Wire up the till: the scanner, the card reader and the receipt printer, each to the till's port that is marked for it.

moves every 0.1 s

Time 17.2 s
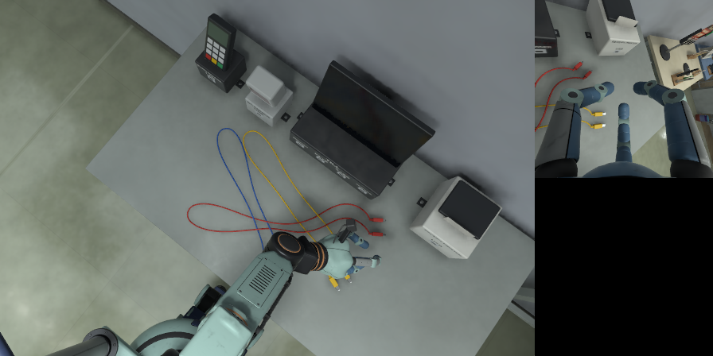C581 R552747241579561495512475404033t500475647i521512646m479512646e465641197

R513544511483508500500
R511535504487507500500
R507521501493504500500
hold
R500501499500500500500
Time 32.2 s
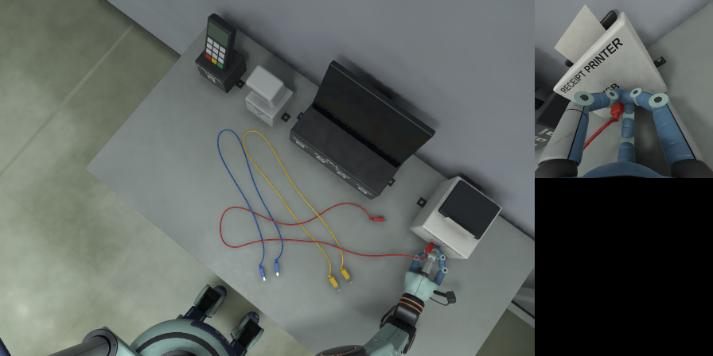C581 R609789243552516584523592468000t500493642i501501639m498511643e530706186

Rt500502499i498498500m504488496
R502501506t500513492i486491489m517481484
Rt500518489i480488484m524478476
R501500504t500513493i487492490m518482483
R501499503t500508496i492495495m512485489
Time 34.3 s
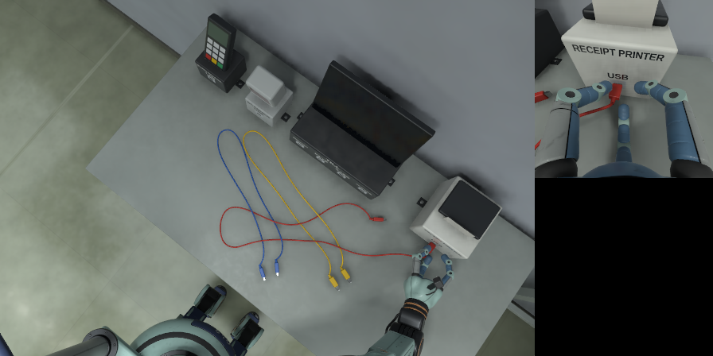C581 R605786238548540578566543438037t500472647i522513647m477513646e525690185

R493497497486491478500
R493498496487491478500
R492498496487491478500
R493498496487492478500
R492498496487492477500
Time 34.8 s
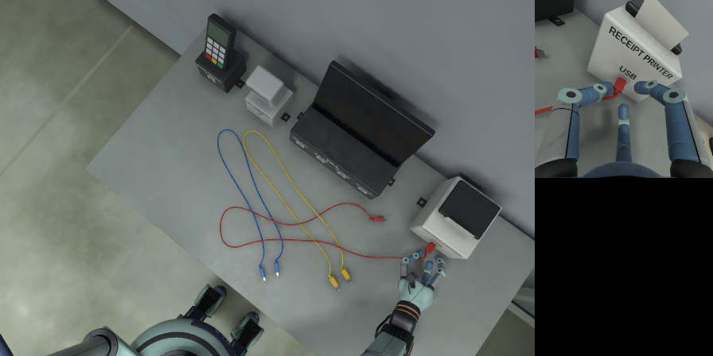C581 R601785236553538576584490447036t500474646i522513647m478513646e523687185

R491499496487493477500
R492499496487494477500
R492499496488494479500
R495499497493496487500
hold
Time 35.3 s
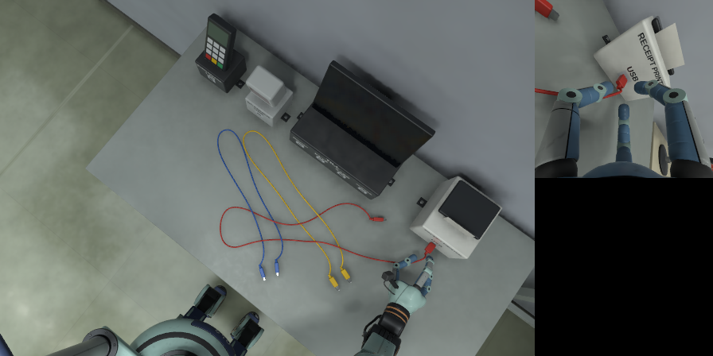C581 R597784234558534574579453460036t500474646i522513647m478513646e523685185

hold
R500500500500500500500t500501500
hold
hold
hold
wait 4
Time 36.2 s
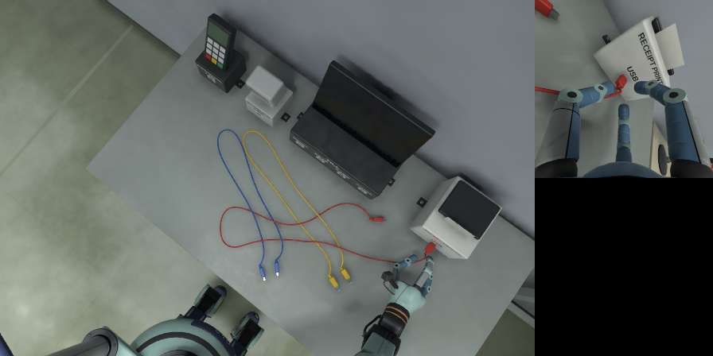C581 R597784234558534574579453460035t500475646i522513647m478513646e523685185

R503506504500501500500
R505512508
R506514510500501500500
R506513510500502500500t500504500i496498500m504498500
R506509508
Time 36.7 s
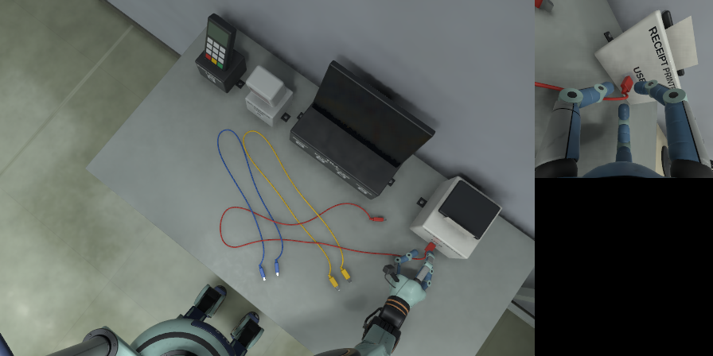C581 R600790238559534573578453459034t500476646i522512647m478513647e524691188

R505505507t500505500i496498500m504498500
Rt500505500i496498500m504497500
R501500502t500505500i496497500m504497500
Rt500505500i496497500m504497500
R500500500t500505500i496497500m504498500
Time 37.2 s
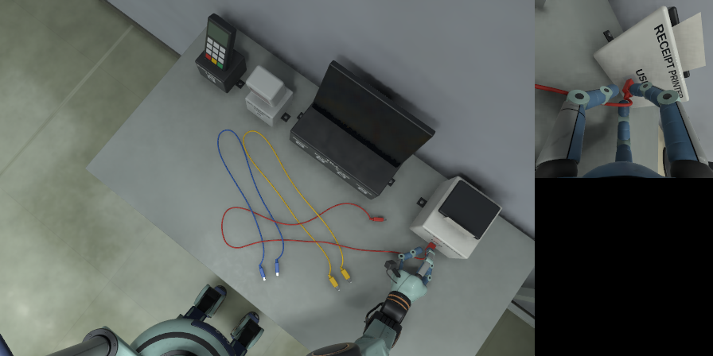C581 R601791240560534573578453458019t500484646i516509647m484509647e525692189

Rt500505500i495498500m505498500
Rt500505500i500500499m505498500
Rt500505500i501501499m505497500
Rt500499500m505497500
Rt500499500m505497500
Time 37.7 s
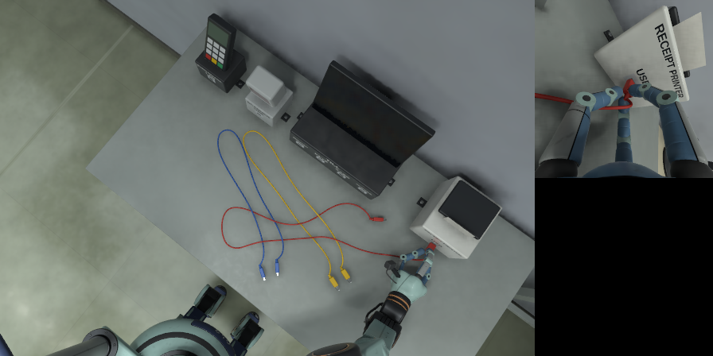C581 R601791240560534573578453458010t500489647i515509646m490506647e525692189

Rt500501499m502499499
Rt500506498i495497498m506497496
Rt500508497i493496497m508496495
Ri492495496m508496495
Rt500506497i491495496m509496495
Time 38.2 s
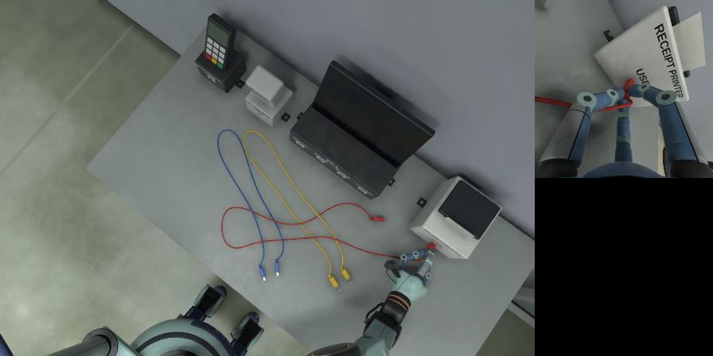C581 R601791240560534573578453458005t500493645i514508646m493503646e525692189

R501499500500499500500t500507497i489494495m510495494
R502497500500498500500
R503496500500498500500
R503497502t500508496i489494494m511495494
R504498504t500509495i487493492m513495492
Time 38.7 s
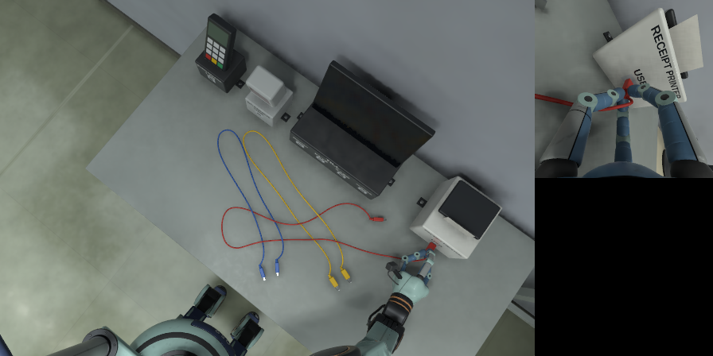C581 R602790240558534574579453460003t500493645i513508646m493502645e525692188

R504499505t500510494i486492491m514494491
R505500506t500510494i485491491m515494491
R506499506
R506499506t500510495
hold
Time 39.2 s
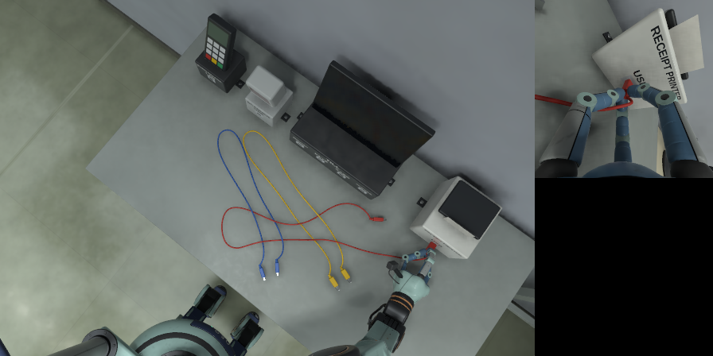C581 R602790240558535574579453460002t500493645i513507645m494500644e525692189

hold
R504500504
R502500502
R501500501
R500500501
R500500500
R500500499
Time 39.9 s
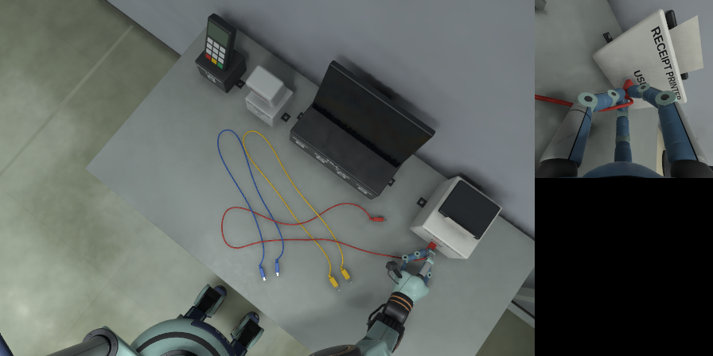C581 R602790240558534574579453460002t500494645i513508645m494501645e525692189

hold
R499500499t500506497i490494495m510497495
hold
R500500499t500507496i489494494m511497493
Ri490494495m510497494
hold
Ri489494494
R500500500t500502498i493496496m505500496
R500500501t500492500i501500499m495506499
Rt500485501i506503501m488510501
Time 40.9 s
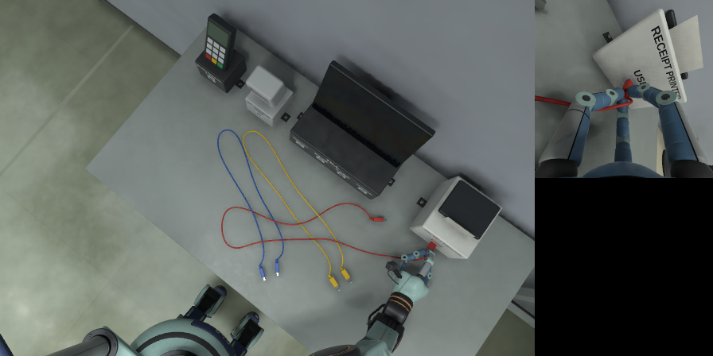C581 R602790240558534574579453460004t500492645i513507645m493502645e525692189

R500500500t500485502i507504502m487510502
R498499497m490507502
R495497494t500497501m496503501
R493494491i501501500
R492492490
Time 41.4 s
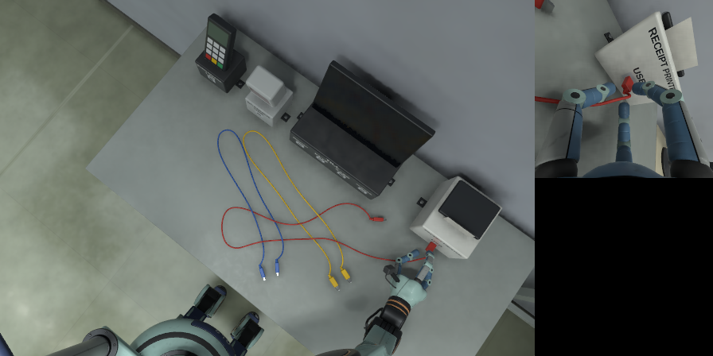C581 R599788237558534574579453460029t500478647i519511647m481512647e524690187

R492490489m500499500
R492491490
R495494494
hold
hold
hold
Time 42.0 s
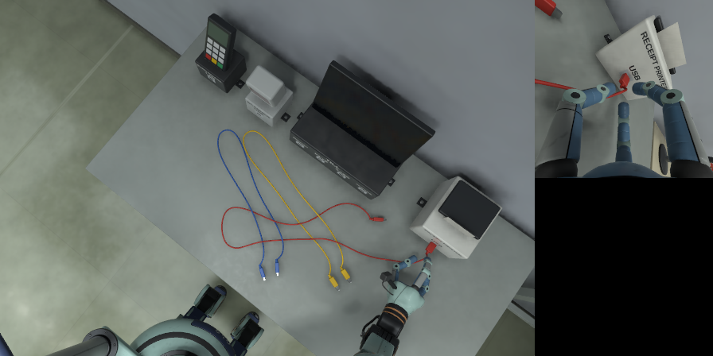C581 R597785234558534574579453460029t500478647i520511647m481511647e523686185

R494490498498501502500t500498500i502501500m498502500
R487482498495502506500
R483482504491503512500
R481488511487505516500
R481492515486508518500
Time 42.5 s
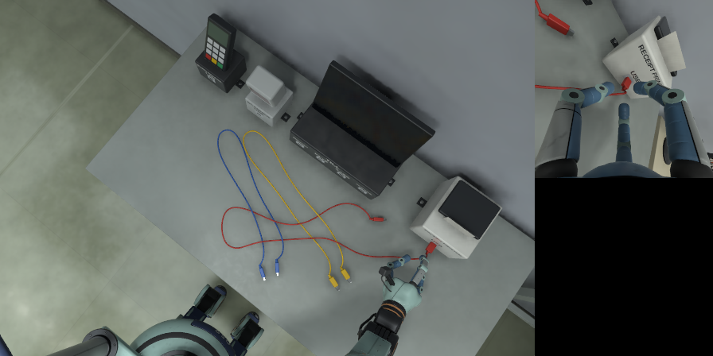C581 R591780234555548568583459461033t500476647i521512647m479513647e513671188

R480494517487511518500
R480496519488513517500
R480497520490515515500
R480497519494516513500
R481498519496516511500
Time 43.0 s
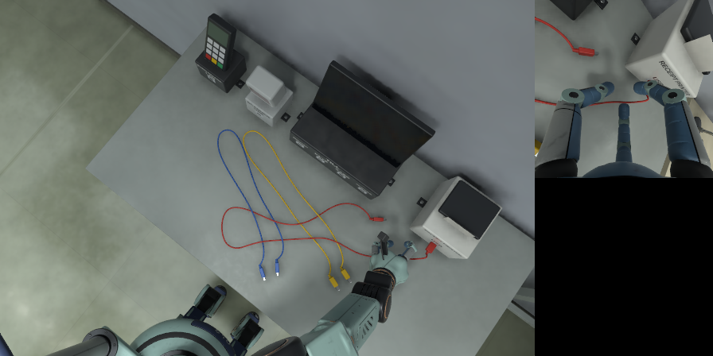C581 R580778243549576543582477448033t500476647i521512647m479513647e499660198

R482500518498517509500
R481500518499517507500
R480501519500517506500
R480501519500518504500
R480501519499519501500
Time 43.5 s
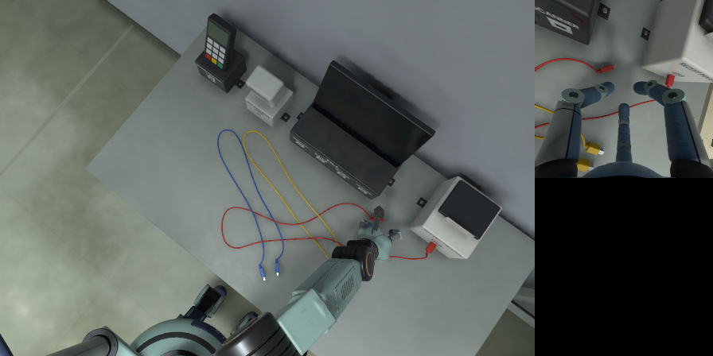C581 R568778254548584524562487422033t500476647i521512647m479513647e492659207

R480500520498519498500
R480502521495519495500
R480504522493519491500
R481506522492517487500
R484509521492515485500
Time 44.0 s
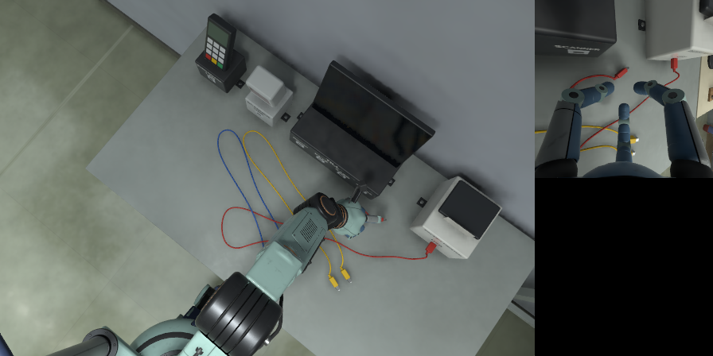C581 R559779264561579500532475409033t500476647i521512647m479513647e484664222

R493513515493513485500
R502516507494511487500
R504511502496506492500
hold
hold
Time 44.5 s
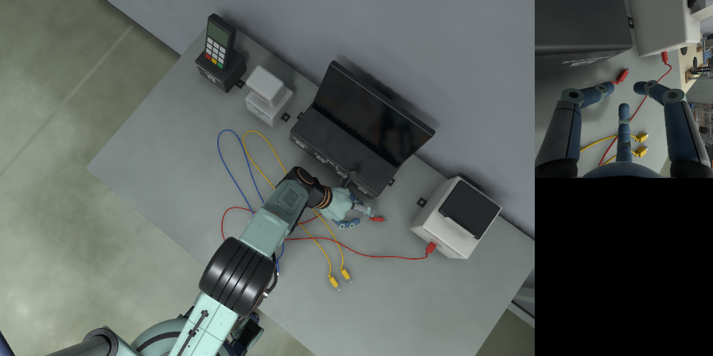C581 R557784268574564480508461408033t500476647i521512647m479513647e482676234

hold
R507505498500501500500
R515510496
R520513495500502500500
R521514494500502500500
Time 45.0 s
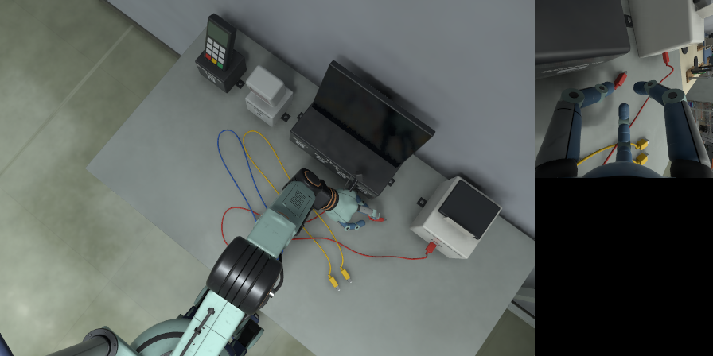C581 R563788267573564478506461408033t500476647i521512647m479513647e486680234

R518514495501502500500
R515514495
R510512497
R507510498500500500500t500507500i494497500m505497500
R503508499t500513500i489494500m510494500
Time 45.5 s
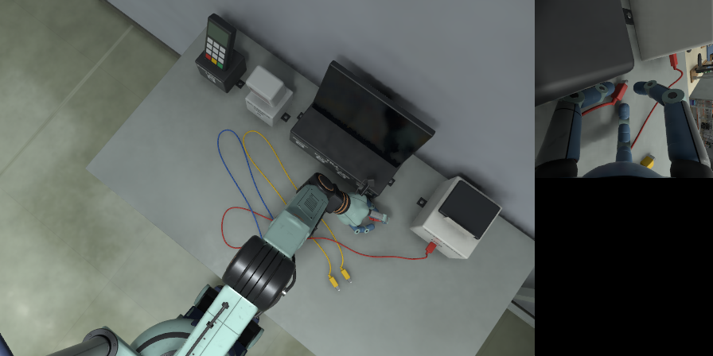C581 R570795264573564477504462408031t500477647i521512647m479512647e491687235

R500504500t500512500i489494500m510494500
Ri495497500m505497500
R500501500t500502499i496497499m503498499
Rt500504497i496497497m505497497
Rt500507496i492495495m509494495
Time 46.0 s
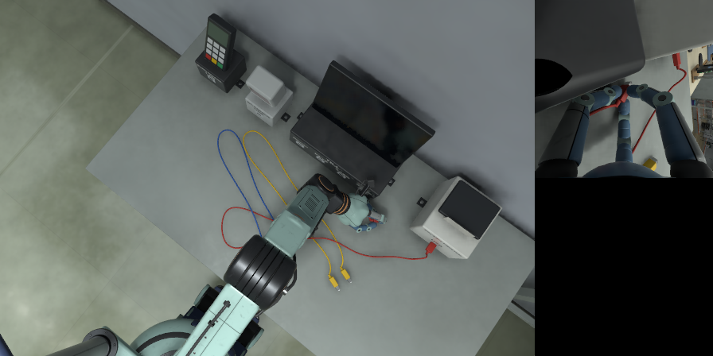C581 R570796264573564477504462408012t500488647i512507647m487508647e492688235

Rt500510495i489494493m511493493
Rm510493494
hold
Rm509492495
Ri491495495
hold
